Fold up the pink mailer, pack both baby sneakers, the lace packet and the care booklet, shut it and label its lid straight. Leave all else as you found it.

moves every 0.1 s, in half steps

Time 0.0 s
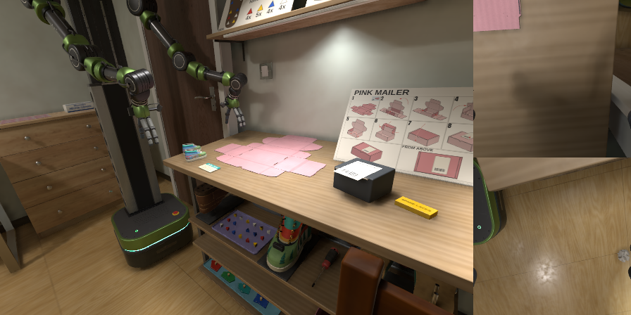C521 R401554471500600500562500422126t500425646i512574647m488574647e343470503 L490565564500600500438500578126t500575645i512426647m488426647e427477584

R496498502t500501500i500499500m500499500 L496498500t500499500i500501500m500501500
R496498500493508493500t500509500i500491500m500491500 L491494493497498490500t500491500i500509500m500509500
R494496496483522485500t500512500i500488500m500488500 L477488482492494473500t500488500i500512500m500512500
R490494495474534476500t500511500i500489500m500489500 L464482473489492459500t500489500i500511500m500511500
R486490495470540470500t500510499i500490499m500490499 L456478468488490451500t500489500i500511500m500511500
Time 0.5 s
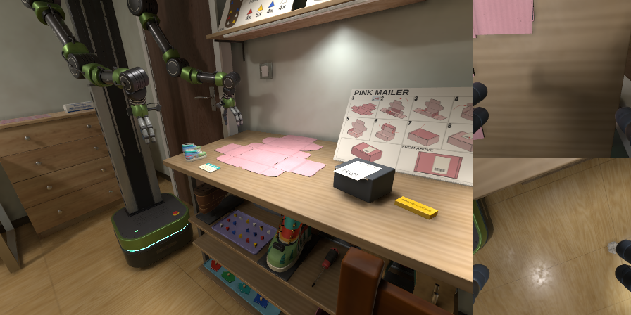C521 R401554470509599489550486414107t500437646i512561647m488561647e336478508 L487564560516599496436514576107t500563646i512438647m488438647e416484587

R476478498470546470500t500511500i500489500m500489500 L447466460484484447500t500489500i500511500m500511500
R464458501472552470500t500511500i500489500m500489500 L430450450478474446500t500489500i500511500m500511500
R456442502480554472500t500512500i500488500m500488500 L416436441472466452500t500489500i500511500m500511500
R454436502488550477500t500511500i500489500m500489500 L413434437469460459500t500489500i500511500m500511500
R458440499493546483500t500511500i500489500m500489500 L417438433468456469500t500489500i500511500m500511500
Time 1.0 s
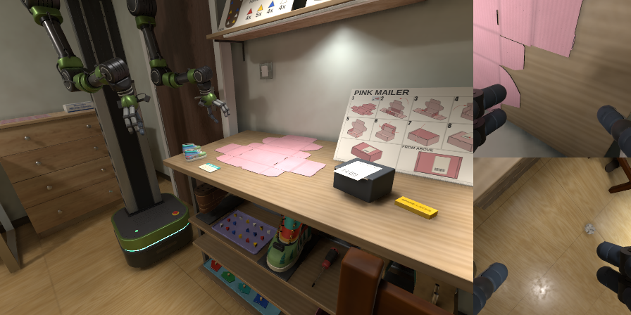C521 R394544469519593468513465407076t500453646i512546647m488546647e315490521 L473553550550586489433547558077t500548646i512453647m488453647e388494598

R464448493499542488500t500511500i500488500m500488500 L421444432466452477500t500489500i500511500m500511500
R469454491501540490500t500503500i500498500m500498500 L423446430463452483500t500497500i500501500m500501500
R471456490503540490500t500513498i500490499m500490499 L423446430461452487500t500492499i500507499m500507499
R469454491505540488500t500505500i500496500m500496500 L423444430461454491500t500497500i500503500m500503500
R469454491505542486500t500512498i500490499m500490499 L423444432458454495500t500495500i500505500m500505500
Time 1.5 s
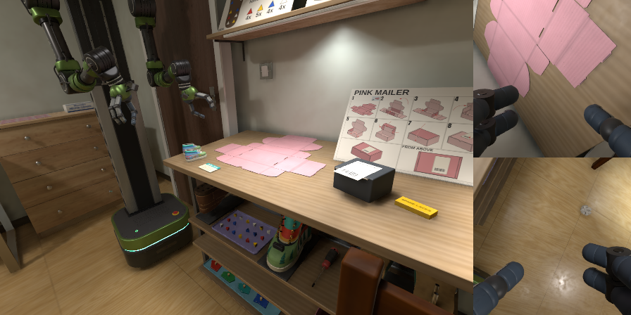C521 R386533467516591463477467409049t500467645i512533647m488533647e308493525 L455539532567573489427568511054t500536646i512464647m488464647e379495605

R469452491505542484500t500499500i500499500m500499500 L423444432454454500500t500493499i500505500m500505500
R469454491505544482500 L423444432451454506500t500482496i500513498m500513498
R469454491506544480500 L423444432451456510500t500496499i500504499m500504499
R469454491508546479500t500498501 L425442432453456516500t500505501i500498500m500498500
R469454491508546477500 L425442432452458522500
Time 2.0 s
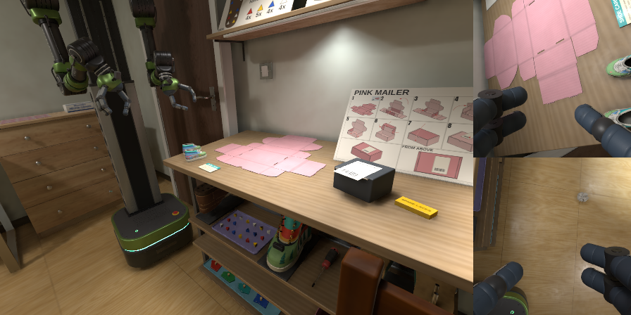C521 R379522465516591462443477421049t500466645i512532646m488532646e301494528 L438526517567573487428558462043t500530645i512470646m488470646e377495607

R467454491508546475500 L427442432452460526500i500496501m500496501
R467454491510546475500 L427442434451462530500
R467452491510546473500 L427442434453464534500
R466452493512546471500 L427442434457468541500
R467454491513544469500 L427442432458470545500
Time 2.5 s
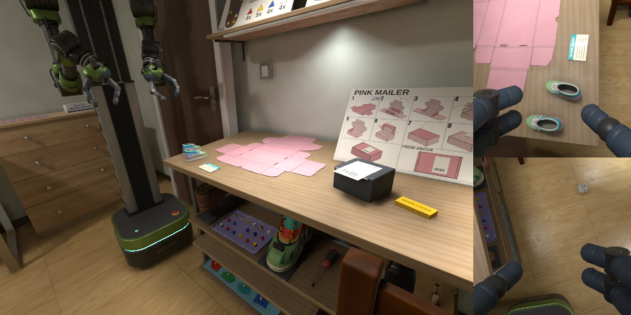C521 R372512463522590463416498446049t500466646i512532646m488532646e294495534 L421514501551583477435520427049t500534646i512467647m488467647e378495604

R469454491513544469500 L429442434460472547500
R469454491515544469500 L429442434462474549500
R474462494512534475500 L442452447471482542500
R484478499507520485500 L464472471482490525500
L487488491
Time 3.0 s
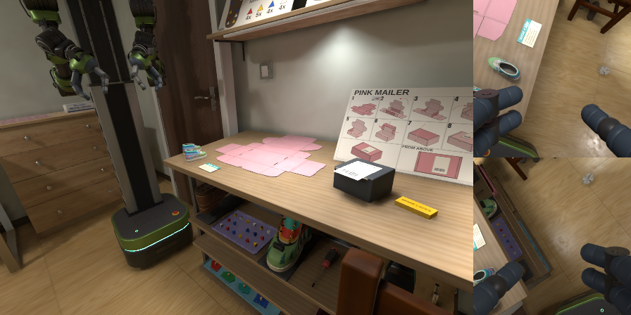C521 R367504461529589465406519470049t500466646i512532646m488532646e290495539 L409504489530588464446485417049t500534646i512467647m488467647e380495599

R498496502 L498496500498500502500
R500498502
hold
hold
L500500504
R498498504
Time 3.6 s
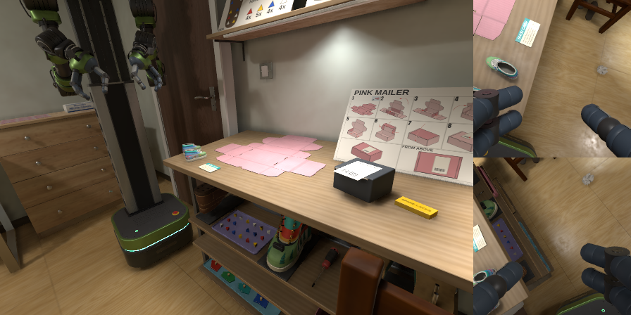C521 R367504461529589464406519470049t500466646i512532646m488532646e290495540 L409504489530588464446484417049t500534646i512467647m488467647e380495599

L500498506
L500498504
hold
hold
hold
B501498503
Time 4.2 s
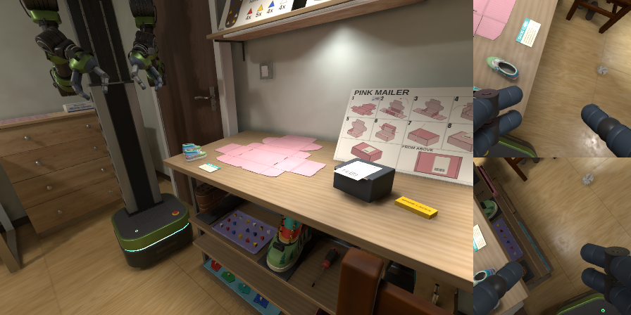C521 R367504461529589464406519470049t500466646i512532646m488532646e290495540 L409504489530588464446484417049t500534646i512467647m488467647e379495599

B503494507
B506489513
B509484518
B511479523
B513475528
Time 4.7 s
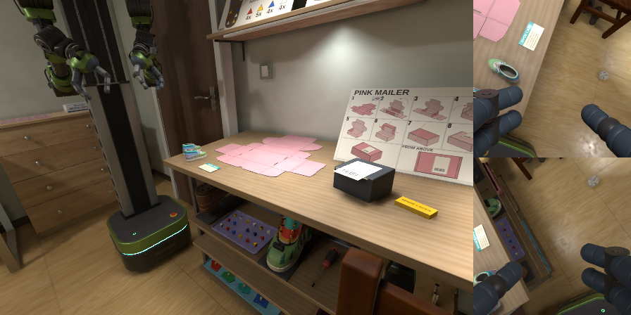C521 R372504456531589466408519464049t500466646i512532646m488532646e289495531 L412504487532588466451484414049t500534646i512467647m488467647e376495595

B516471533
B518467538
B520463543
B523459547
B525456551
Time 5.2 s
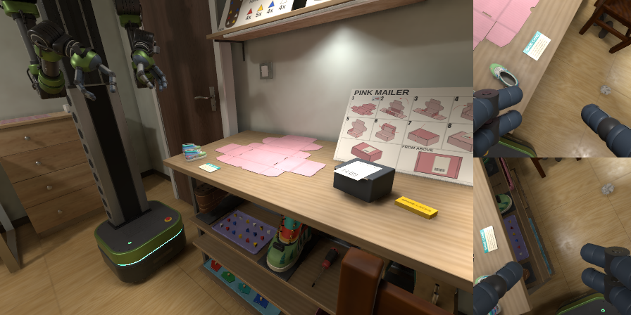C521 R384504445536589471415519451049t500466646i512532646m488532646e291495507 L418504482537588471465484407049t500534646i512467647m488467647e367495583

B527453555
B529450558
B531446562
B532444565
B534442567
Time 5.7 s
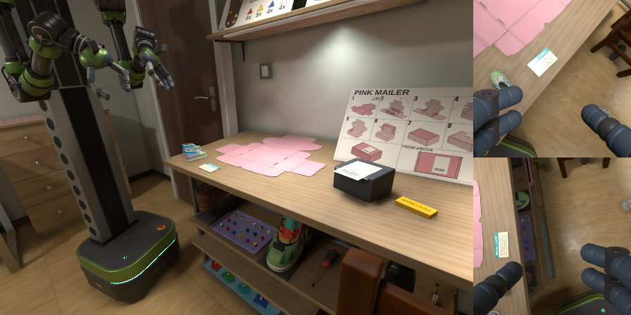C521 R404504432542589481429519433049t500466646i512532646m488532646e299495473 L430504475543588480487484402049t500534646i512467647m488467647e357495563

B535441569
B536439572
B537437574
B538436575
B539436576
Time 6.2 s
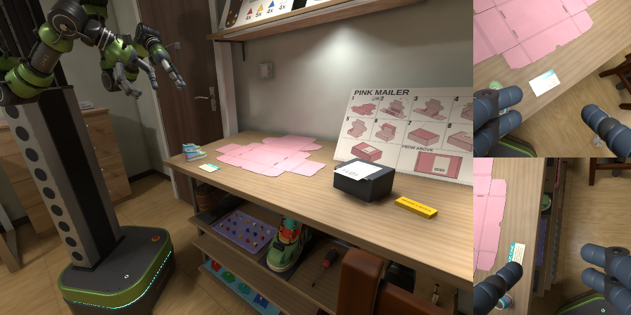C521 R429504423545589491447519417049t500466646i512532646m488532646e320495434 L443504472546588491511484402049t500534646i512467647m488467647e351495537

B539435576
B539435576
B538435576
B538436576
B538437575
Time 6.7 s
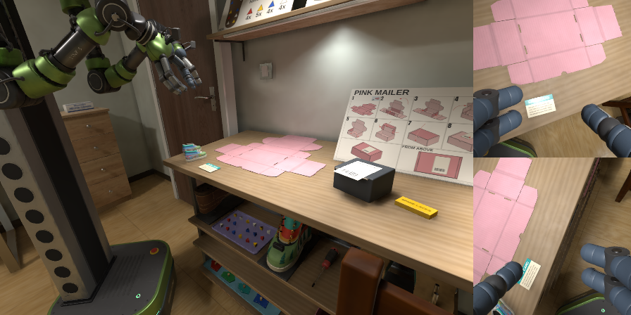C521 R460504421546589505473519406049t500466646i512532646m488532646e352495401 L460504472547588505539485409049t500534646i512467647m488467647e353495509

B537438573
B536439571
B535441569
B534443567
B532445564
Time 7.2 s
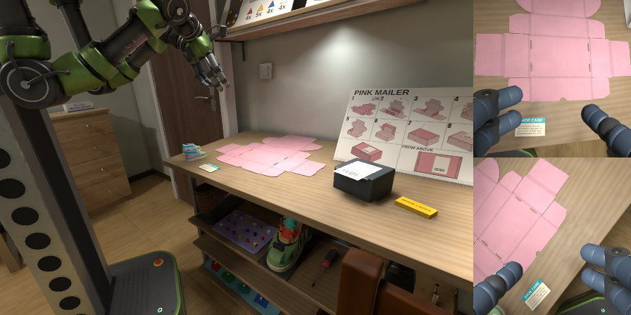C521 R490504429543589517501519402049t500466646i512532646m488532646e389495380 L476504477543588518563485424049t500534646i512467647m488467647e361495484

B530447561
B528450557
B526454554
B524457550
B522460546
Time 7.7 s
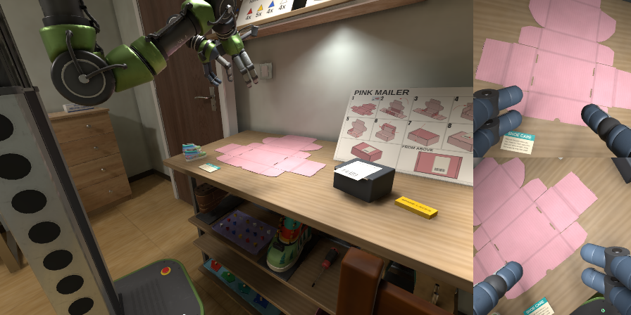C521 R510504439538589526520519404049t500466646i512532646m488532646e421495370 L486504483539588526577485438049t500534646i512467647m488467647e372495466

B520464541
B518469537
B515472532
B513476527
B510481522
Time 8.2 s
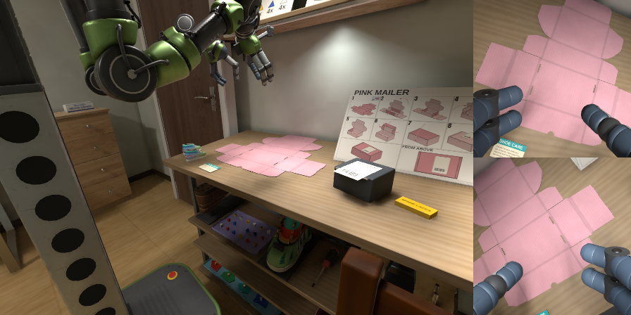C521 R520504446535589530531519407049t500466646i512532646m488532646e442495368 L491504488535588531584485448049t500534646i512467647m488467647e381495456

B508486517
B505490511
B503495506
hold
hold
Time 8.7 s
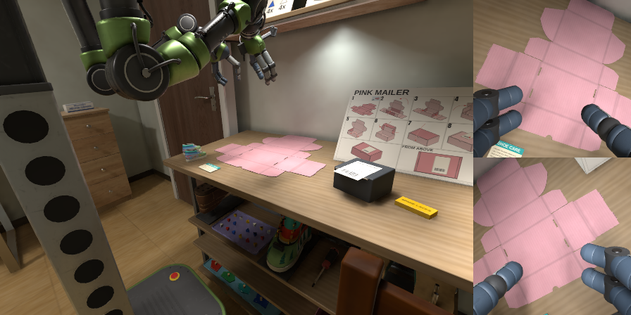C521 R522504449534589531535519408049t500466646i512532646m488532646e448495368 L492504489534588532586485451049t500534646i512467647m488467647e384495454

hold
hold
hold
hold
R498502498 L498502498
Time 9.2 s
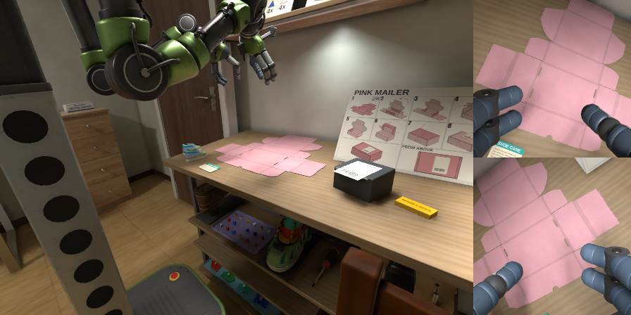C521 R522504449534589531535519408049t500466646i512532646m488532646e448495368 L492504490534588532586485451049t500534646i512467647m488467647e384495454

R498512500e500514500 L498512498e500514500
R496526500e502530500 L496526500e502528500
R496542500e502544500 L496544500e502544500
R498556498e498550498 L498556500e498550500
R500562498e496552498 L500562498e496552500
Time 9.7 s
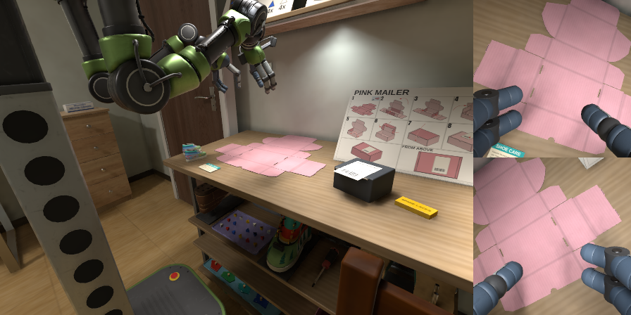C521 R522513449534589531535519408049t500466646i512532646m488532646e448502367 L492513490534588532586485451049t500534646i512467647m488467647e384501454

R498558498e498552498 L498556498e498552500
R498552500e500552500 L498552498e500552500
R496548500e502552500 L498550500e500552500
R498550500e502552500 L498550500e500552500
R498550498e500552500 L498550500e500550500
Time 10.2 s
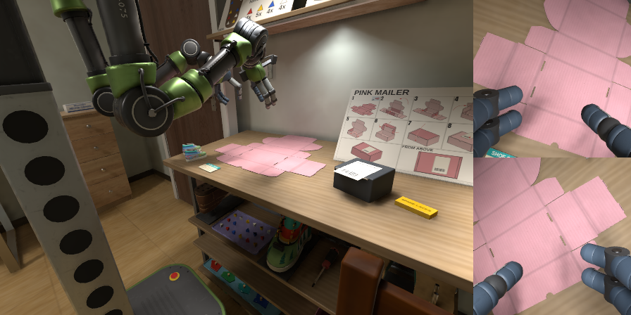C521 R522525449534589531535519408049t500466646i512532646m488532646e447513367 L492525489534588532586484451049t500534646i512467647m488467647e383513454

R498548498e502550500 L498548500e502550500
R498546498e502550502 L498548500e502550500
R498544500e502550502 L498546498e502550500
R498538500e506550504 L498538498e506550502
R498526500e506540504 L498524498e506538502
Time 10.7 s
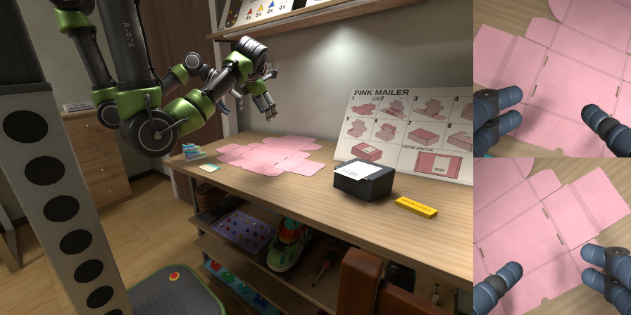C521 R522535449534589531535519408049t500466646i512532646m488532646e448524367 L492535489534588532586485451049t500534646i512467647m488467647e384524454

L498510500
hold
hold
hold
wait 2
R498508500e500510500 L498508500e500510500
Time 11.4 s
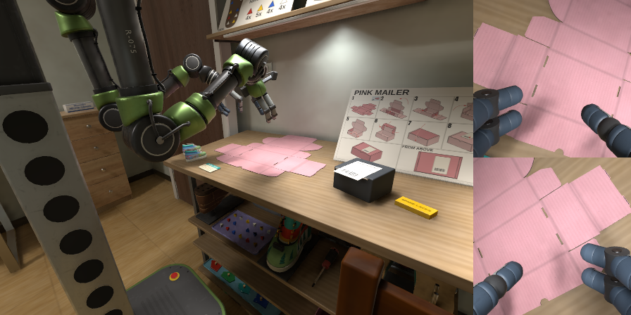C521 R522536449534589531535519408049t500466646i512532646m488532646e448527368 L492536489534588532586485451049t500534646i512467647m488467647e384527454

R498524500e500526500 L498524500e500524500
R498540498e500540500 L498540498e500540500
R498546498e502548500 L498546498e502548500
R498538498e502542502 L498538498e502540500
L498520500
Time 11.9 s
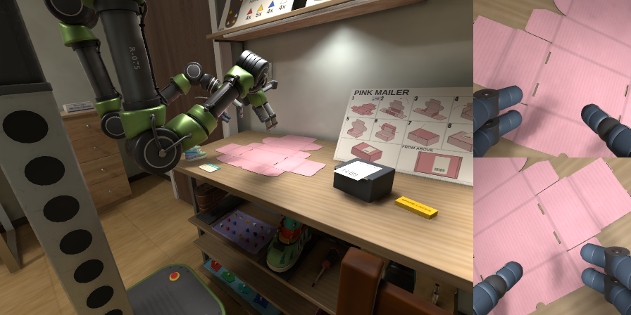C521 R522544449534589531535519408049t500466646i512532646m488532646e448535368 L492544489534588532586485451049t500534646i512467647m488467647e384535454

hold
R498500500 L498500500
hold
hold
hold
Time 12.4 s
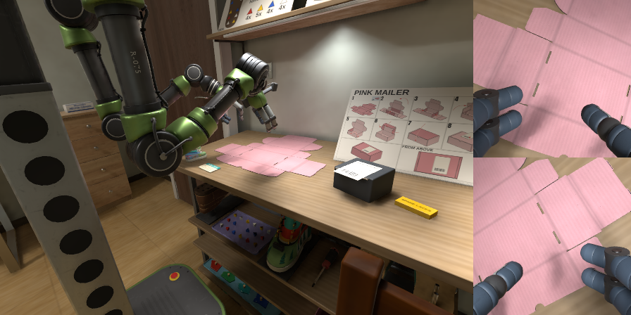C521 R522545449534589531535519408049t500466646i512532646m488532646e448536368 L492545489534588532586485451049t500534646i512467647m488467647e384535454

R508518529496494506500t500496500i500504500m500504500 L504510472490494497500t500496500i500504500m500504500
R515536557489486509500t500488500i500513500m500513500 L510522445481488492500t500496499i500503499m500503499
R522550580485482515500t500480500i500520500m500520500 L516534427475484492500t500486497i500511498m500511498
R523556584485482515500 L518538425473482492500t500497500i500502500m500502500
R522558582483484517500 L516540425473484492500t500488497i500509498m500509498
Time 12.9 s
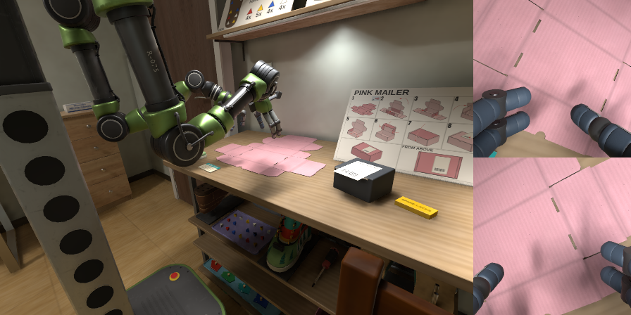C521 R526554463523594526543514411086t500448646i512551647m488551647e459535377 L495551477536591522589474463034t500525644i512474646m488474646e381536453

R520558580483484517500 L514540425471486492500t500505501i500498501m500498501
R518562576481486517500 L512544427473488492500t500505501
R518566574481488515500 L514548429472488494500t500507502
R519572568479488514500 L514552431474490494500
R515576561479490514500 L513556435476490496500
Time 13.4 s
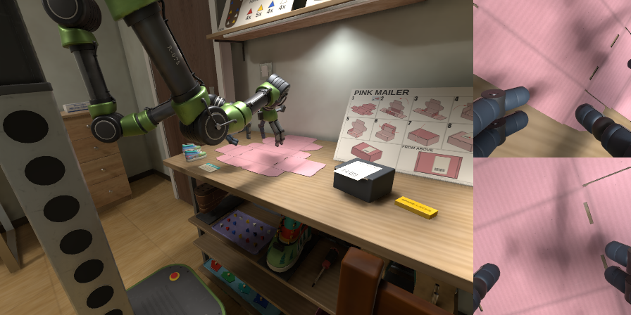C521 R530570480509599512551506414090t500446646i512553646m488553646e474529394 L499561461539592506590463478039t500529645i512472646m488472646e378536452

R512582549477492514500 L511562441476490496500
R507584535477494514500 L510570449478490498500
R503570518483496511500 L507576462480488500500
R500550506 L506578472482486501500
R498536500 L503554484
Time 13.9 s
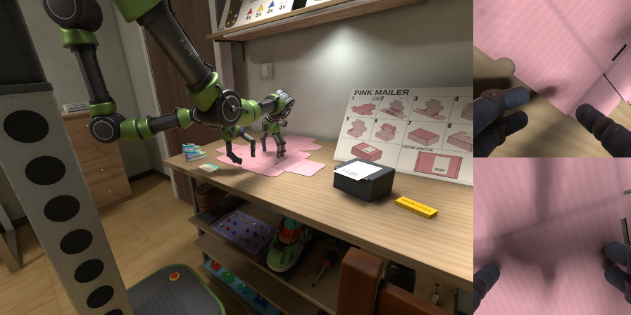C521 R532586485500600499553499416090t500446646i512553646m488553646e484521407 L501578451539592495592461493039t500529645i512472646m488472646e377536451

R498530498 L499526492
R498522498
hold
L502502502
Ri500500501m500500501
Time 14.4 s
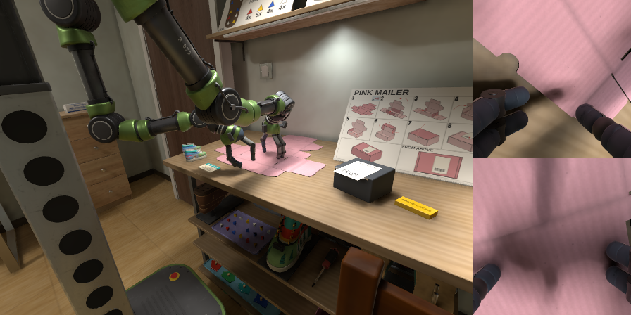C521 R532586486500600500554500416090t500447645i512554646m488553646e484520407 L501580451539592495592460494039t500529645i512472646m488472646e377536451

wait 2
Ri500499501
Rt500498500 L504500502
Rm500499501
L504500502
hold
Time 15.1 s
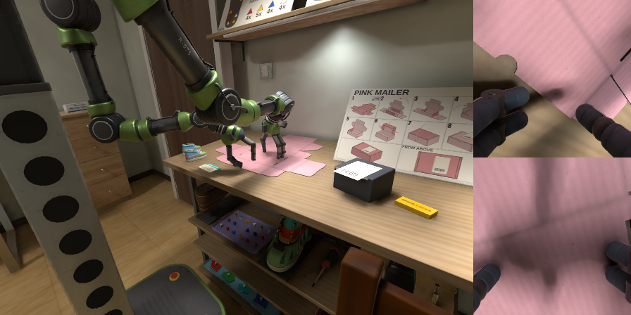C521 R532586486501600499554499416090t500447645i512553646m488553647e484520408 L501580451539592495592460494039t500529645i512472646m488472646e377536451

R498522496500500500500
hold
Ri500499501
Rt500497501 L500502498502502500500
L498506496508508501500
L498508494510508501500
Rt500497500 L500508496
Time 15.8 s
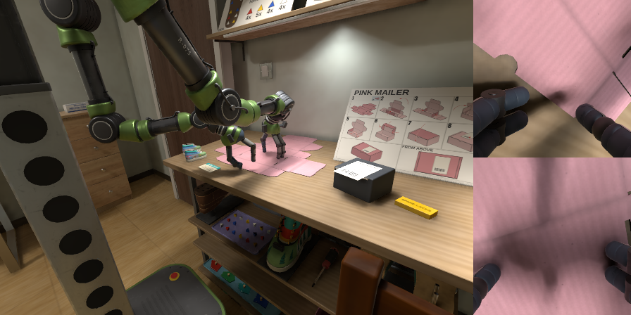C521 R532586486501600500554499416090t500446646i512553647m488553647e484520407 L501580450539592497591461489039t500529645i512472646m488472646e377536451

L500508500500500500500
L502508502490494499500
L502512502488492501500
L504520502492492501500
L506520504
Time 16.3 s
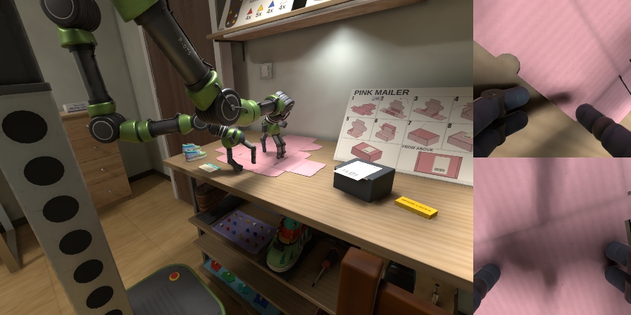C521 R532586486501600500554499416090t500446646i512553647m488553647e484520407 L501583450539592494592461495039t500529645i512472646m488472646e377536451

L509514509500496500500
Ri500499500 L511506511
L513504513500496500500
Rt500497499 L511502513
hold
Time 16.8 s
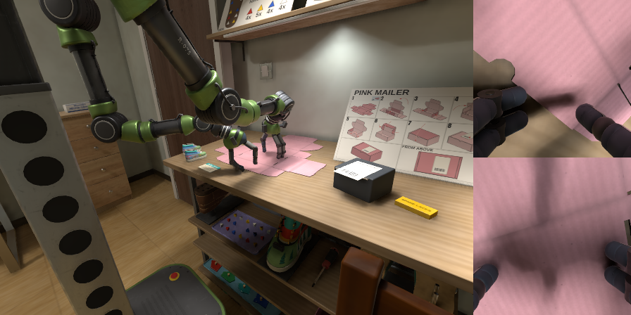C521 R532586486501600499554499416091t500444645i512553647m488552647e484520408 L503584451539592495592461498040t500529645i512470646m488472646e379536451

L507500509
L505494508i500503501
Rt500500501m500501501 L505488508i500504501
Ri500500501 L503484508
Rt500501501 L506478506i500508499
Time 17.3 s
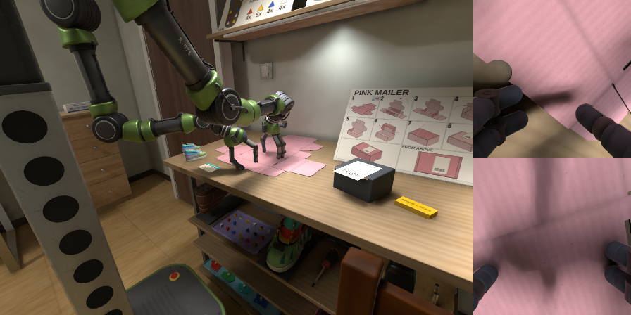C521 R532586486501600499554499416091t500445645i512553647m488553647e484520408 L503582452539592495592461498042t500529645i512466648m488472646e379536451

L506474506i500510498
L509468509i500511498
Rt500501501 L513464513504502500500i500512497
L517462517i500513497
Ri500499500 L520462520504502498500i500514497
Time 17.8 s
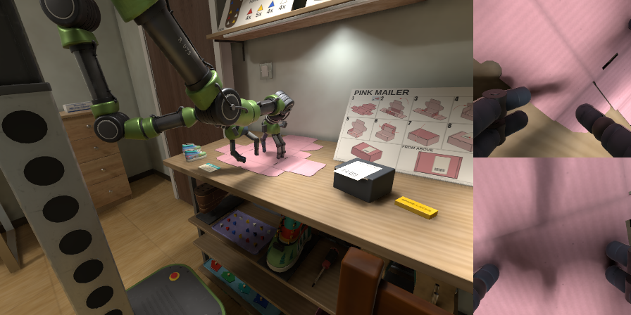C521 R532586486501600499554499416091t500445646i512554647m488553647e484520408 L505575454538592496592462497037t500529645i512476646m488472646e381536452

Ri500500499 L511474511i500501500
Rt500505500i500497500m500497500 L502490502i500495501
Rt500508500i500494500m500494500 L491504491
Rt500510501i500493501m500492501 L481514482500502500500
Rt500508501i500494501m500494501 L476520476500504500500
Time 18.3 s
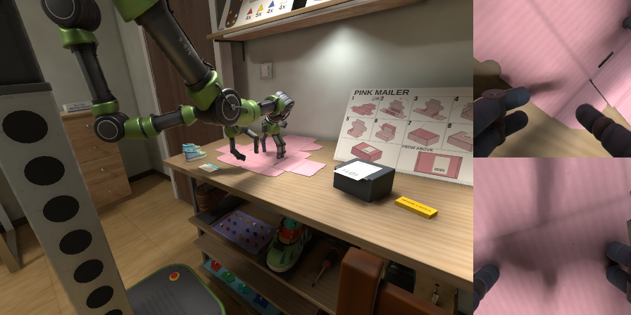C521 R532586486501600500554499416091t500446645i512553646m488554646e484520408 L504574453539592496592461496039t500529645i512473646m488472646e381536452

Rt500506501i500495501m500495501 L474524472498504500500
Rt500504501i500496501m500496501 L478520476498504500500
Ri500497501m500497501
Rt500503501i500498501
Rt500502500 L500502500
Rm500498500
hold
